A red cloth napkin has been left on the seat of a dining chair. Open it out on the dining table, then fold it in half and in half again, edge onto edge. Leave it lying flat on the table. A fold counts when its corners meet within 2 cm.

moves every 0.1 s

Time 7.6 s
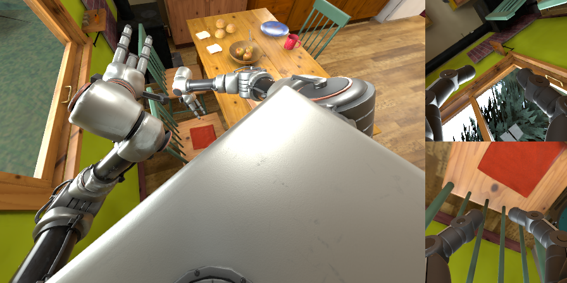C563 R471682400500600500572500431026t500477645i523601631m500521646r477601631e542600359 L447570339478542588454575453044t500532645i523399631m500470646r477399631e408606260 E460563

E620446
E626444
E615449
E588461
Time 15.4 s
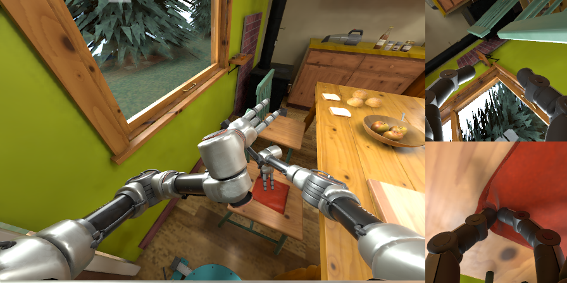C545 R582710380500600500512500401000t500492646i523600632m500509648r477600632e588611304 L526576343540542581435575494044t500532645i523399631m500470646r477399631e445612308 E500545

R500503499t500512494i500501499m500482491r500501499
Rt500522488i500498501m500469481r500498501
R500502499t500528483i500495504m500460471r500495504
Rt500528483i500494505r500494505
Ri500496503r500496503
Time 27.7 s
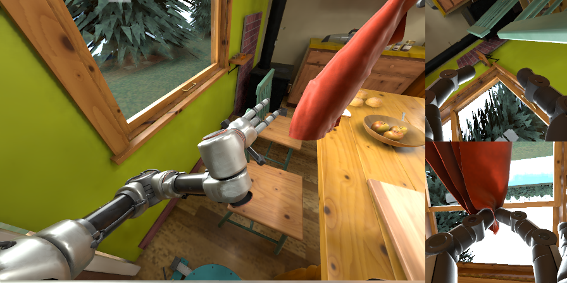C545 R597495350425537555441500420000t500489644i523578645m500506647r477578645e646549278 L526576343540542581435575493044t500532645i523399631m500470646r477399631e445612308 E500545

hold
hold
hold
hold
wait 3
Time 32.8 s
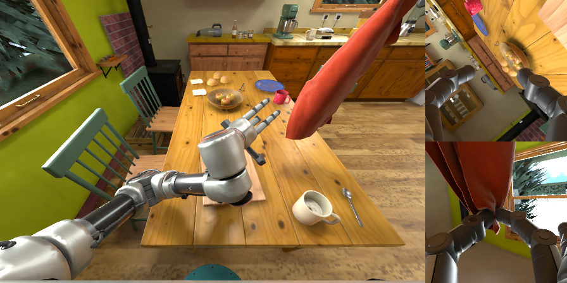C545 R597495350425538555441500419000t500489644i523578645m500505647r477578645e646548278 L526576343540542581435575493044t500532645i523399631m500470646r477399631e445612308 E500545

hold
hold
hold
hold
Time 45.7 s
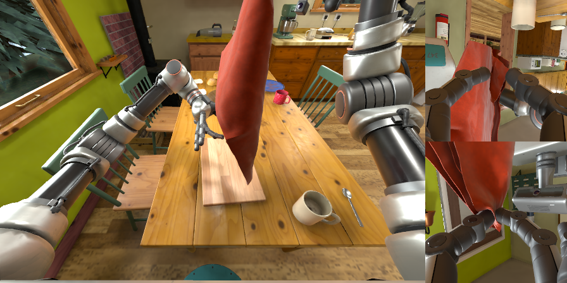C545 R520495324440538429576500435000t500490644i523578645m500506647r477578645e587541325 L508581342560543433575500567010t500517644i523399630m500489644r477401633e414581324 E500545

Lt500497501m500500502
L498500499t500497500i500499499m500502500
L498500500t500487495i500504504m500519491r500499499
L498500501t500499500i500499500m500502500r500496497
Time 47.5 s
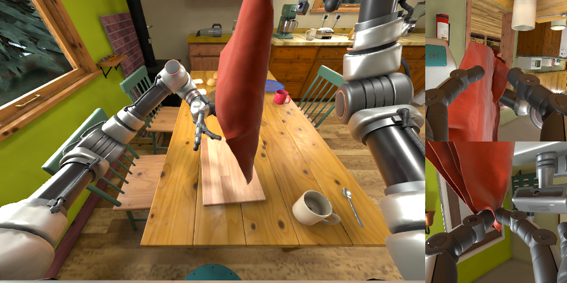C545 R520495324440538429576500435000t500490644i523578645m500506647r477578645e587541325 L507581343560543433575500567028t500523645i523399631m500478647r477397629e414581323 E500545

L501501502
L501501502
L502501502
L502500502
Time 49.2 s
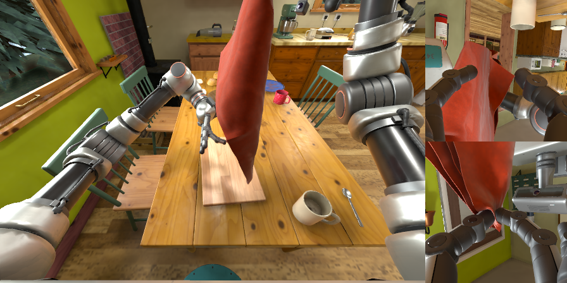C545 R520495324440538429576500435000t500490644i523578645m500506647r477578645e587541325 L512582340560543433575500567039t500529645i523399631m500472647r477397629e415581323 E500545

L491500496t500497499i500499499m500506498
L492500498t500489497i500501501m500516495r500504503
L494500502t500496500i500498498m500504500r500500499
L496500505t500497501m500502502r500499499
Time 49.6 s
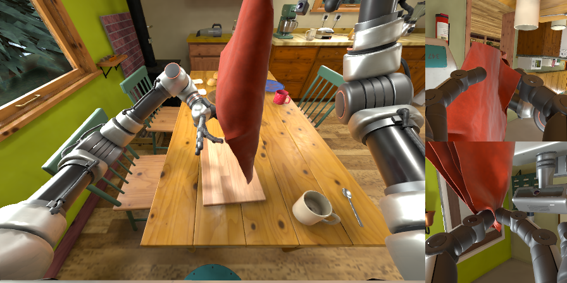C545 R520495324440538429576500435000t500490644i523578645m500506647r477578645e587541325 L508581339561543433574500567022t500523644i523400632m500483644r477400631e412582323 E500545

L498500506t500498501m500499502
L499500506t500499500m500499500
Lt500490497i500499499m500515495r500503503
Lt500499500i500497497m500501500r500500501
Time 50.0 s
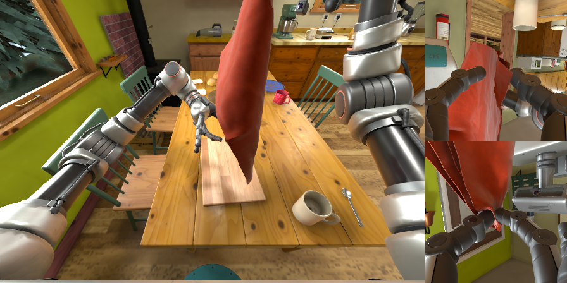C545 R520495324440538429576500435000t500490644i523578645m500506647r477578645e587541325 L507581341560542433575500567019t500521644i523400632m500484645r477398629e413582323 E500545

Lt500496499i500498498m500506498r500501501
Lt500502501i500496496m500494502r500499499
Lt500501501
Lm500495502r500497497
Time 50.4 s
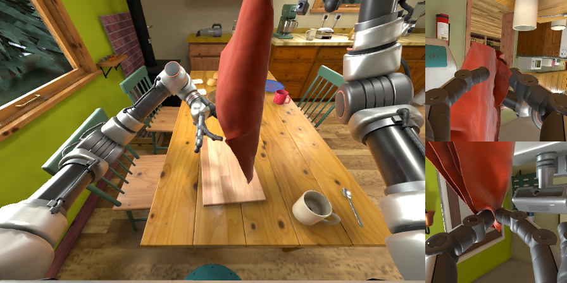C545 R520495324440538429576500435000t500490644i523578645m500506647r477578645e587541325 L507581341560543433575500567017t500519644i523401632m500484646r477400631e413582323 E500545

hold
hold
L499500503502502502500t500503500m500496500
L499499506505505504500t500509500m500491500
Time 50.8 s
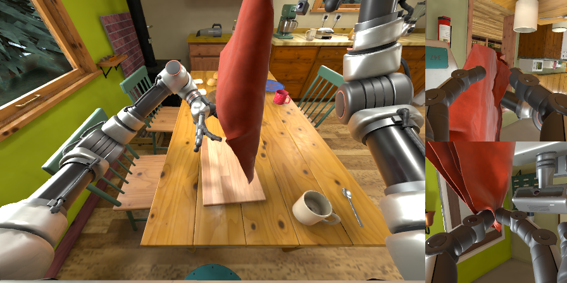C545 R520495324440538429576500435000t500490644i523578645m500506647r477578645e587541325 L507582342558545432576500565023t500521645i523401632m500480646r477399631e414581323 E500545

L500499509509508506500t500514500m500487500
L501499511511510507500m500489500
L501498512512511508500
L500498513513511508500
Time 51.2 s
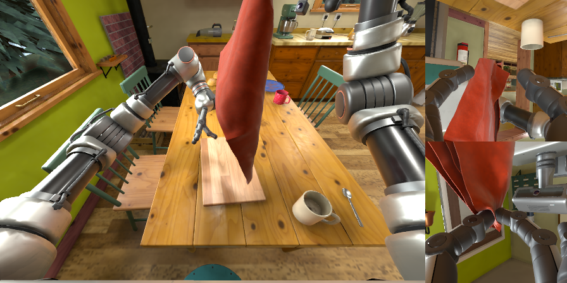C545 R520495324440538429576500435000t500490644i523578645m500506647r477578645e587541325 L506581347542561433585498552046t500533645i523401632m500468647r477399631e422572327 E500545

L500498512512511508500
L500499510511510507500e517476504
L500500507508506505500e511480504
L500500504505504504500e505486501
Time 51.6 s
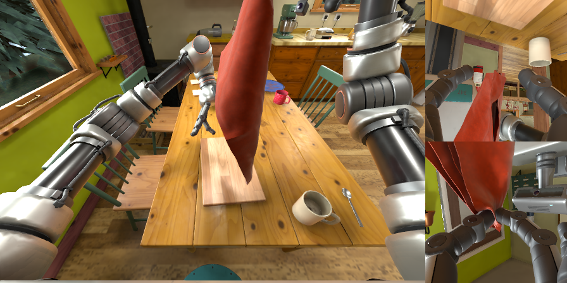C545 R520495324440538429576500435000t500490644i523578645m500506647r477578645e586541325 L506581350529573438591499542048t500534645i523401632m500468647r477399631e430562329 E500545

L499500502
hold
hold
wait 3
L501501500
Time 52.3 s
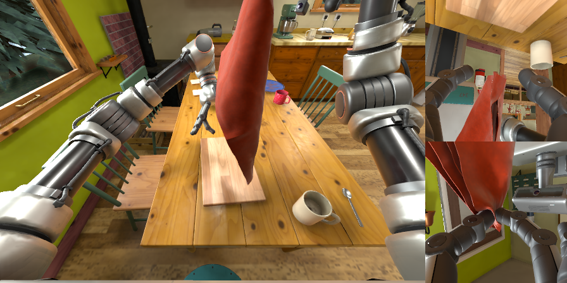C545 R520495324440538429576500435000t500490644i523578645m500506647r477578645e587541325 L506581351527574439592500540048t500534645i523401632m500468647r477399631e431560329 E500545

hold
hold
hold
L503499494
L506499488
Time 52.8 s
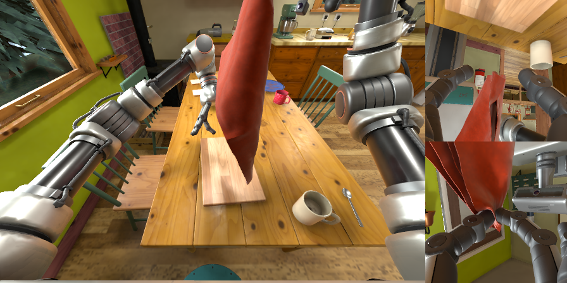C545 R520495324440538429576500435000t500490644i523578645m500506647r477578645e587541325 L507581350527574439592500540048t500534645i523401632m500468647r477399631e431561329 E500545

L507499486
L507499486
L506499487
L505499489
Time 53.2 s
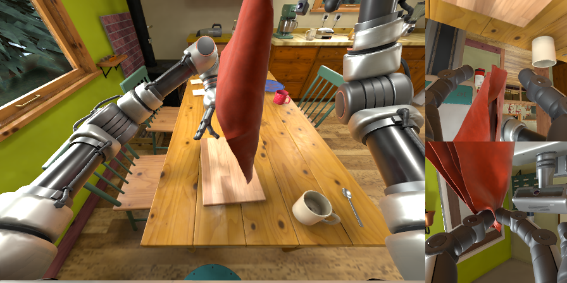C545 R520495324440538429576500435000t500490644i523578645m500506647r477578645e587541325 L510581344527575439592500540048t500534645i523401632m500468647r477399631e429563329 E500545

L503499494
hold
L500500500
Lt500495500i500497497m500505500r500498498
hold
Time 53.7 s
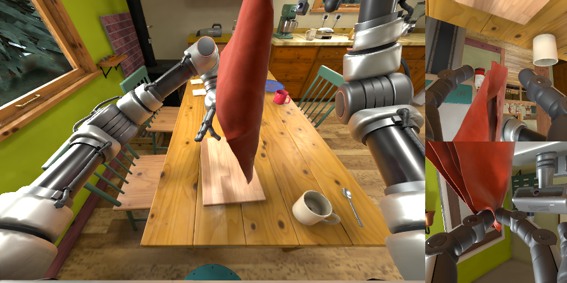C545 R520495324440538429576500435000t500490644i523578645m500506647r477578645e587541325 L510581342527574439592500540047t500533645i523401632m500469647r477400631e429563329 E500545

Lm500505500
Lt500495500m500505500
Lt500495500m500505500
Lm500505500
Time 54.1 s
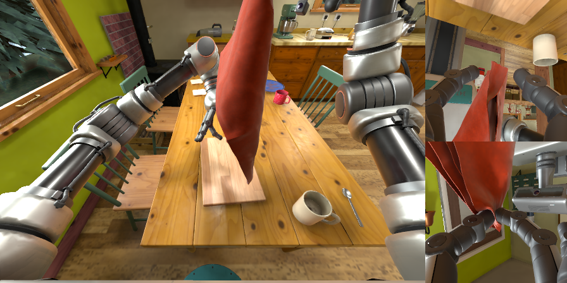C545 R520495324440538429576500435000t500490644i523578645m500506647r477578645e587541325 L510581342527574439592500540034t500527645i523401633m500475647r477400632e429563329 E500545

Lt500495500m500505500
Lt500496500m500505500
Lt500496500m500505500
Lt500496500m500505500
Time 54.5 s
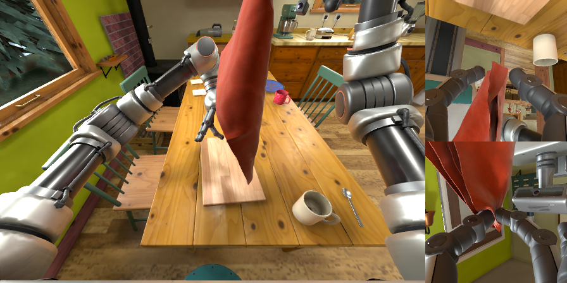C545 R520495324440538429576500435000t500490644i523578645m500506647r477578645e587541325 L510581342527574439592500540024t500523645i523401633m500481647r477400632e429563329 E500545

Lt500496500m500505500
Lt500496500m500505500
Lt500496500m500505500
Lt500496500m500505500
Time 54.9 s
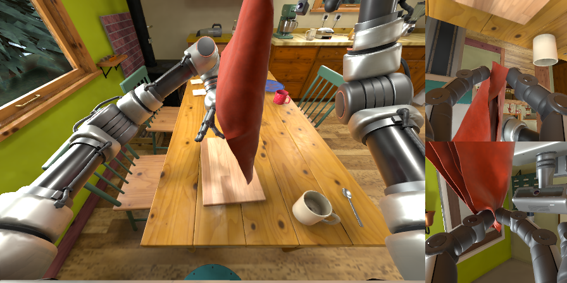C545 R520495324440538429576500435000t500490644i523578645m500506647r477578645e587541325 L510581342527574439592500540014t500518645i523401633m500487647r477400632e429563329 E500545

Lt500496500m500505500
Lt500496500m500505500
Lt500496500m500505500
Lt500496500m500505500
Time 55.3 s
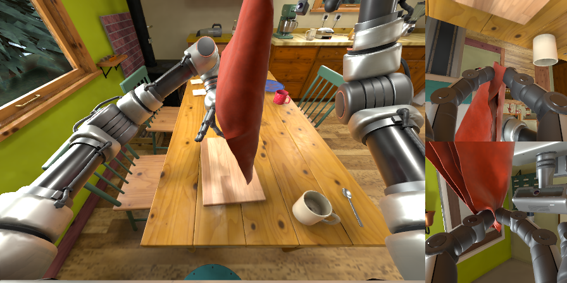C545 R520495324440538429576500435000t500490644i523578645m500506647r477578645e587541325 L510581342527574439592500540004t500514645i523401633m500492647r477400632e429563329 E500545

Lt500496500m500505500
Lt500496500m500505500
Lt500495500m500505499
Lm500505499
Lt500494500
Lt500493497i500497497m500512495r500498498
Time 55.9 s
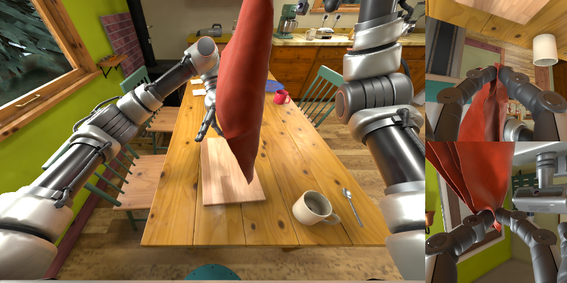C545 R520495324440538429576500435000t500490644i523578645m500506647r477578645e587541325 L510581342527574439592500540000t500511646i523401633m500494649r477400632e429563329 E500545

Lt500482491i500499499m500528484r500501500
Lt500473484i500502502m500540471r500503503
Lt500471483i500504503m500542468r500505504
Lt500472483i500505504r500505504
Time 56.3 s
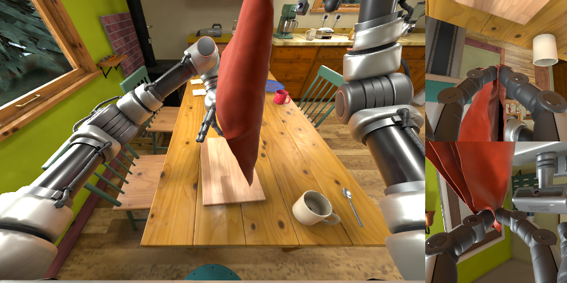C545 R520495324440538429576500435000t500490644i523578645m500506647r477578645e587541325 L510581342527574439592500540000t500510646i523405636m500495648r477405636e429563329 E500545

Li500505504r500505504
Li500505504r500504503
Lr500503502
hold
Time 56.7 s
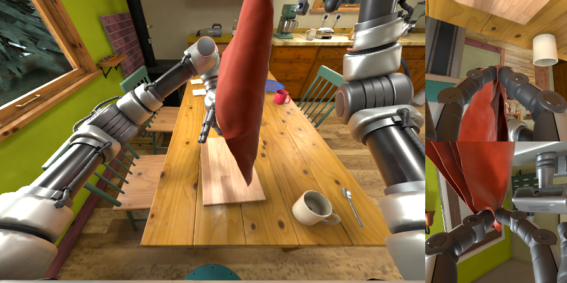C545 R520495324440538429576500435000t500490644i523578645m500506647r477578645e587541325 L510581342527574439592500540000t500511646i523411640m500495648r477410639e429563329 E500545

hold
Lr500502501
hold
Lr500503501
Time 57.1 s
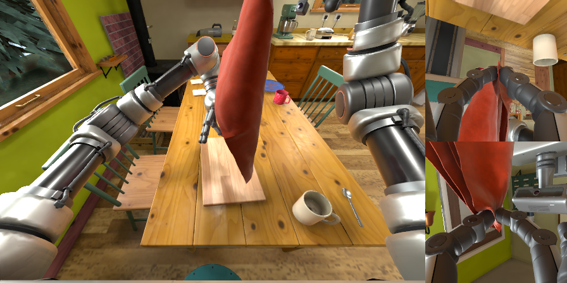C545 R520495324440538429576500435000t500490644i523578645m500506647r477578645e587541325 L510581342527574439592500540000t500511646i523412641m500496648r477412641e429563329 E500545

Lr500503502
Lr500504502
Lr500505502
Lm500541469r500502501
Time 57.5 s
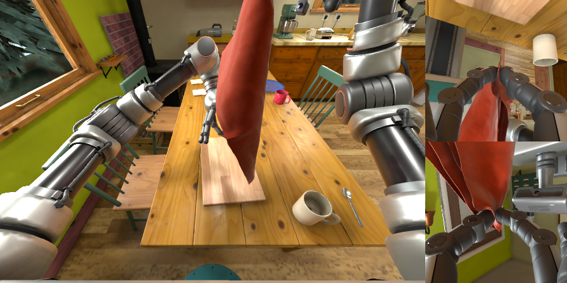C545 R520495324440538429576500435000t500490644i523578645m500506647r477578645e587541325 L510581342527574439592500540000t500511646i523412641m500496648r477417643e429563329 E500545

Lr500503501
Lr500504502
Lr500503501
Lr500503501
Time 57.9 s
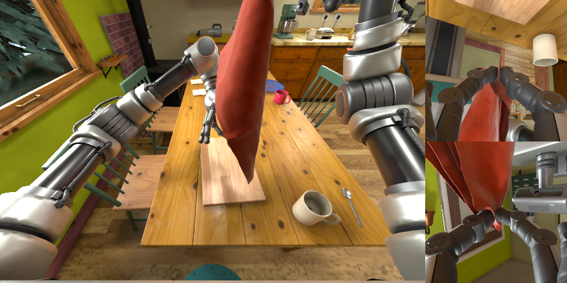C545 R520495324440538429576500435000t500490644i523578645m500506647r477578645e587541325 L510581342527574439592500540000t500511646i523412641m500496648r477421645e429563329 E500545

hold
hold
hold
hold
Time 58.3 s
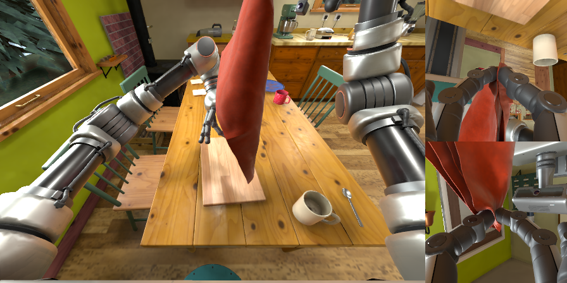C545 R520495324440538429576500435000t500490644i523578645m500506647r477578645e587541325 L510581342527574439592500540000t500510646i523413641m500496648r477423645e429563329 E500545

hold
hold
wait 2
R504501501 L496493503501495501500
R508503502500502500500 L492484507503490503500
